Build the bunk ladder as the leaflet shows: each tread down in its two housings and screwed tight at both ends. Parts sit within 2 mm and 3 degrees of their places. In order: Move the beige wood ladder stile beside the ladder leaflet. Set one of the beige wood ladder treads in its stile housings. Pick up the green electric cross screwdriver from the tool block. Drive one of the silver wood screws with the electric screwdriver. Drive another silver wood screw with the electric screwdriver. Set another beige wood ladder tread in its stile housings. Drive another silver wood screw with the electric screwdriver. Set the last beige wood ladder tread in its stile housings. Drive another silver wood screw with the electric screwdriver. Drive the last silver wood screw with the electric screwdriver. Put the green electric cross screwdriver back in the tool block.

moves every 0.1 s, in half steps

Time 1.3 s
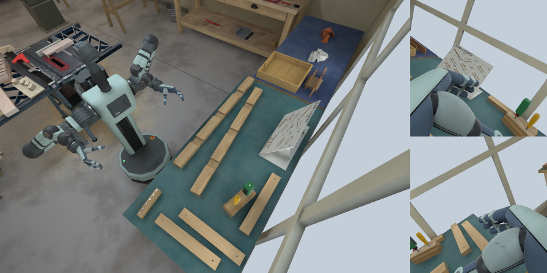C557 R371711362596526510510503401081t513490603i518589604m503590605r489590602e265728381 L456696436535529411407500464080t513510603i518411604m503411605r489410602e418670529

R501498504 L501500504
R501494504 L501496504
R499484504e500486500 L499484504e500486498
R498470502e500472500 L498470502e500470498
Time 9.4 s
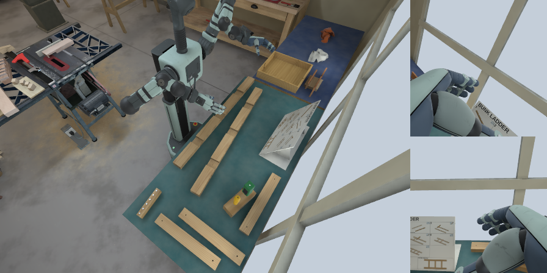C557 R514677413567562540557491418080t513493604i518586605m503586606r490587602e407678413 L581662490543530415411501455080t513510603i518411604m503411605r489410602e534635579

R530498512484480518500 L485496492520524499500m500501500r500504500
R538502515481474521500 L483496492524528499500t500491503i500505502m500503501e524522529
R537510515481474521500 L483496492524528499500t500498501i500502501m500503500r500502500e531526522
R534524513481474521500 L480498489526528498500e535528515
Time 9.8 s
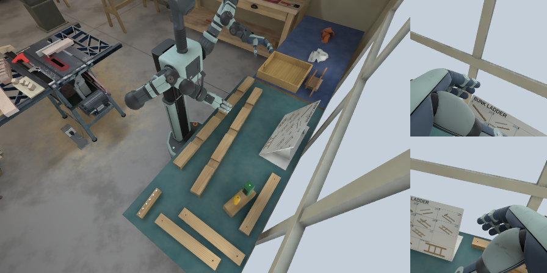C557 R521679415549577541572491431080t513493604i518586605m503586606r490587602e415670413 L577662488526545414404508475079t513506605i518414605m503414606r490414602e538639584

R532540512483476521500 L478498487526528498500e532526510
R530556510483478521500 L478502487526528498500
R526568510484480518500 L480504487524528499500
R520582511488484514500 L480508487524530499500e518514499
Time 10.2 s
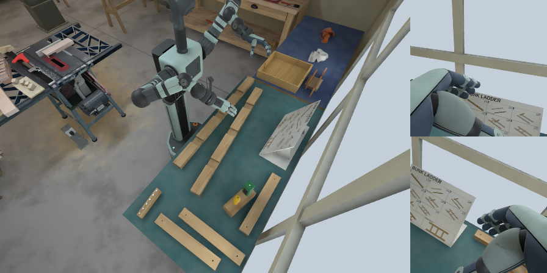C557 R527692417530587538583495444080t513493604i518586605m503586606r490587602e424666413 L572663485510560421401512497080t513507604i518414605m503414605r490414602e542643585

R513592508493490509500 L480514487524530499500e525518492
R507602503497494505500 L480518487524528499500e521514489
R500608502 L478522485526528498500e514506486
R496610501 L478526485526528498500
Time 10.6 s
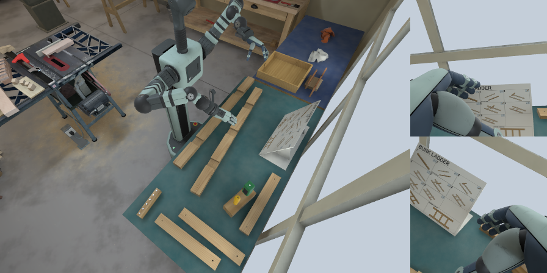C557 R528714417526589537585497448080t513493604i518586605m503586606r490587602e426673410 L568668482495574433403511520080t513507604i518414605m503414605r490414602e546646584

R496610503 L476530485524528499500
R496608503 L478534487524528499500
R498610502 L480536487524528499500
R498608502 L482542488522526499500
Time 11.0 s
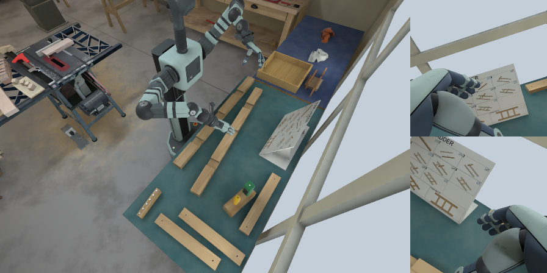C557 R528737417526589537585497448080t513493604i518586605m503586606r490587602e426681407 L563676479484584449409507541080t513507604i518414605m503414605r490414602e548646580

R498610502e512548488 L484552490520522499500
R498612502 L487568494514516500500
R498610502 L491584495508510501500
R498608502 L496598501504504499500
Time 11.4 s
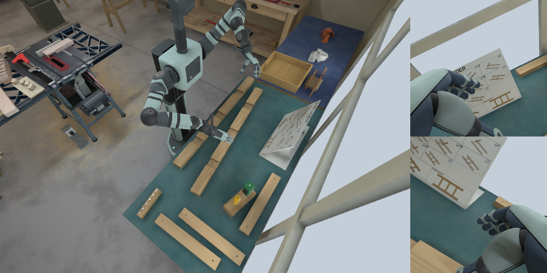C557 R528761417526589537585497448080t513493604i518586605m503586605r490587602e429691405 L561691477479589459414503551080t513507604i518414605m503414605r490414602e551648576

R498606502 L499604504
R498596502 L499610506
R498572502 L499608504
R498540502 L498610502
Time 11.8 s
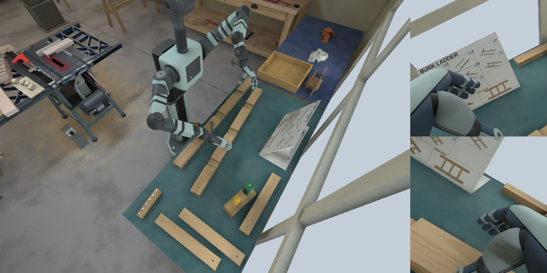C557 R528779417526589537585497448080t513493604i518586605m503586606r490587602e434699404 L561715477480589460414503551080t513507604i518414605m503414605r490414602e558655574

L498610502
L497610505
L497610505
L499612504
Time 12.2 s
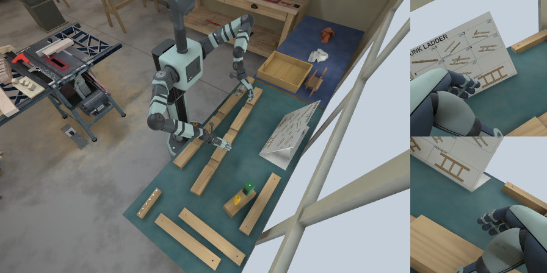C557 R528780417526589537585497448080t513493604i518586605m503586606r490587602e435700404 L561739477480589460414503551080t513507604i518414605m503414605r490414602e564665568

L500608502498500500500e533574477
L498608502e532582481
L498610502e526582482
L498610502e521586481
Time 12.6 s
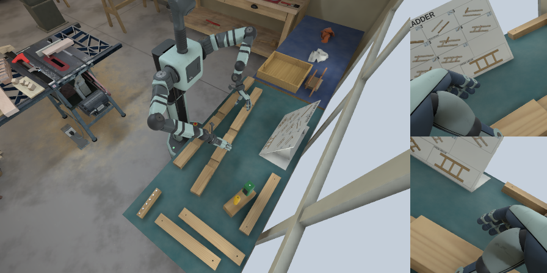C557 R528780417526589537585497448080t513493604i518586605m503586606r490587602e435700404 L561762477479589460414503551080t513507604i518414605m503414605r490414602e571680564

L498606502
L499594504
L499574504
L498540502
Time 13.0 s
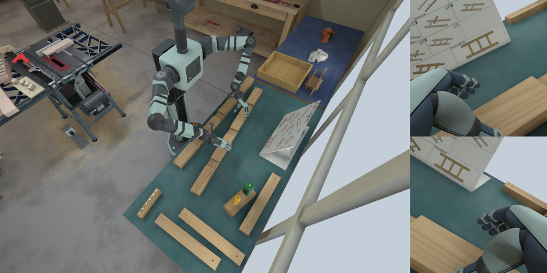C557 R528780417526589537585497448080t513493604i518586605m503586605r490587602e435700404 L561780477480589460414503551080t513507604i518414605m503414605r490414602e573695561

hold
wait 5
L498498502
hold
hold
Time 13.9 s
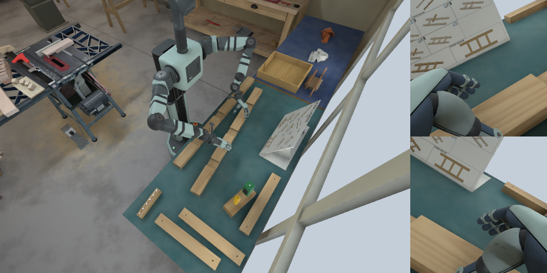C557 R528780417526589537585497448080t513493604i518586605m503586605r490587602e435700404 L561781477480589459414503551080t513507604i518414605m503414605r490414602e573696561

hold
R492520501 L508518497500498500500
R488542500 L513538494500496500500
R490554499 L510552497
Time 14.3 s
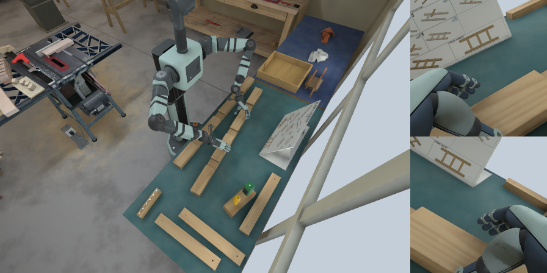C557 R527786417526589537585497448080t513493604i518586605m503586605r490587602e435702404 L562786476480589459413503549080t513507604i518414605m503414605r490414602e573699559

R494552501e514532502 L504554499
R496542503 L498546502
R498530502 L498532502
R500514502 L498514502
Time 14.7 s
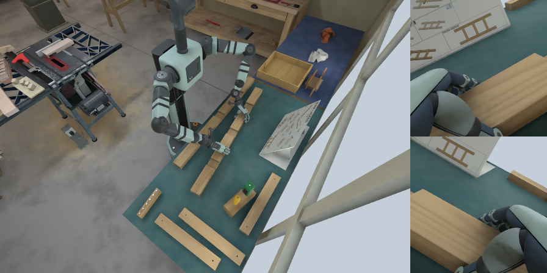C557 R527794417526589537585497448080t513493604i518586605m503586605r490587602e438707404 L563795476480589459413503549080t513507604i518414605m503414605r490414602e573705556

L498504502
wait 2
Rt500504501i500497501m500499500r500499500 Lt500498500m500502500r500502500
Rt500507500i500494500m500496499r500495500 Lt500495500i500503500m500505500r500505500
Rt500506500m500496500 Lt500495500m500505500r500505500
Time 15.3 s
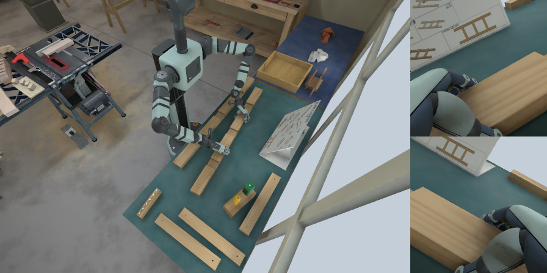C557 R527794417527589537585497448075t513496605i518583606m503585605r490585602e438707404 L563795476480589459413503549076t513505605i518415606m503416605r490416602e572706556

Rt500504500i500496500m500495500r500495500 Lt500495500i500503500m500505500r500505500
Rt500505500i500496500m500494500r500495500 Lt500495500i500504500m500505500r500505500
Rt500506500i500495500r500495500 Lt500495500i500504500m500505500r500505500
Rm500495500r500495500 Lt499500500i500504500m500505500r500505500
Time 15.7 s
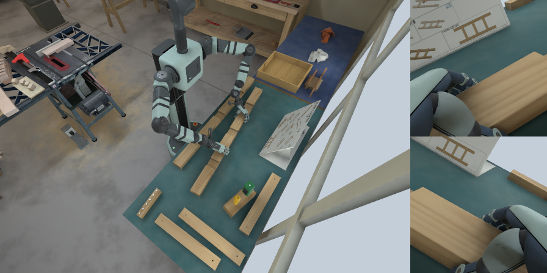C557 R527794417526589537585497448062t513502604i518577605m503578605r490578602e438707404 L563795476480589459413503549065t513500604i518421606m504423605r490422602e572706556

Rt500499500i500501500m500495500r500495500 Lt500501500i500503500m500505500r500505500
Rt500501500i500499500m500499500r500495500 Li500503500m500505500r500505500
Rt501518499i500490500m500497500r500498500 Li500504500m500501500r500505500
Rt502536495i499481499m500492499r500497500 Lm500499500r499500500
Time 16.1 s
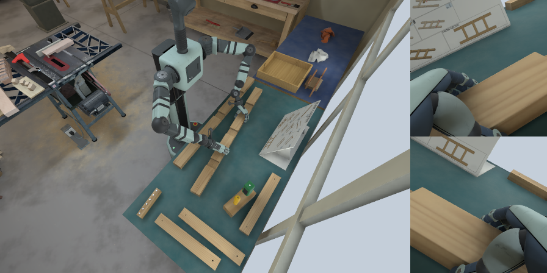C557 R527794417526589537585497448061t513502604i518575605m503576605r490575602e438707404 L563795476480589459413503549063t513501604i517425606m504426605r490427602e572706556

Rt503546488i499475497m500488498r500494500 Li500503500r500499500
Li500504500
Rt504545487i500474496m500486498 Lt500492501i500503500m500502500r500501500
Lt501474499i500512499m500507499r500503500
Lt502459494i500521498m500512498r500506500
Lt503456491i499524497m500513498r500507500
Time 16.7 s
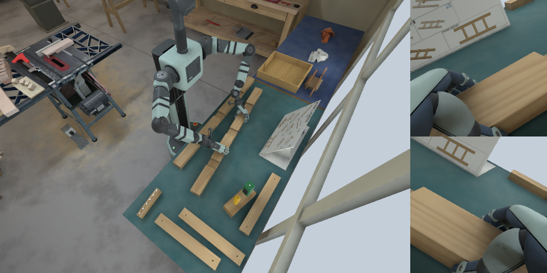C557 R527794417526589537585497448058t513505605i518575605m503575605r489576602e438707404 L563795476480589459413503549058t513497605i518427605m503426605r489426602e572706556

Lt503456490i499526496m500515498
Lr501507500
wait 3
R500482500 L500484502
R500466500 L500468502
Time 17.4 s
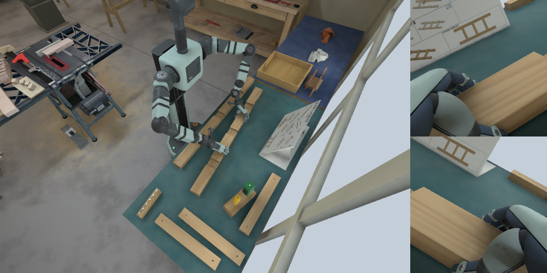C557 R527793417526589538585497448057t513505605i518575605m503576605r489576602e438707404 L563793476480589460413503550057t513497605i517427605m503426606r490426602e573705556

R502454500 L504454501e502474514
R506456501 L508456501e503480518
R530466498e506488499 L536468497e501482510
R555482492498504498500e551502503 L563484489500502500500
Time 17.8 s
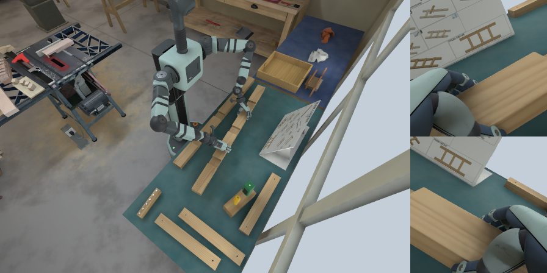C557 R531786416527589537585496448057t513505605i518575605m503576605r489576602e437704404 L567787475480589459413503550057t512497605i517427605m503427606r490426602e573701559

R571496488500506500500 L583494484500504500500
R575498487500506500500 L587496483500504500500
R573494487 L583496486500504500500
R567492488498504498500 L579492485500504500500
